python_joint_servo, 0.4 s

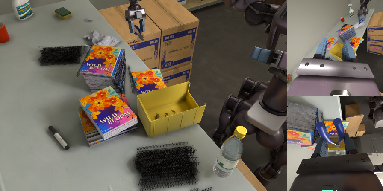R joints 58 120 -75 80 157 -66 68, 482 -698 186, 24 40 -88, -92 38 -8, 47. L joints 128 63 -93 130 -28 -24 -81, 553 -79 400, 30 -95 1, -77 -25 -59, 44. Torso joints 153. Camera 1334 124 939, -51 -46 -73, -68 73 1
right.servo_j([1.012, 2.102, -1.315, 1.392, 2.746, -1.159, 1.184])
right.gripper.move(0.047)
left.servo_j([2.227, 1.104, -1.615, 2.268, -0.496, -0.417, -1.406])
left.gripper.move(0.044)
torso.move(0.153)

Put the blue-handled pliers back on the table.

right.servo_j([0.961, 1.979, -1.375, 1.269, 2.773, -1.145, 1.140])
right.gripper.move(0.041)
left.servo_j([2.226, 1.105, -1.615, 2.268, -0.497, -0.417, -1.406])
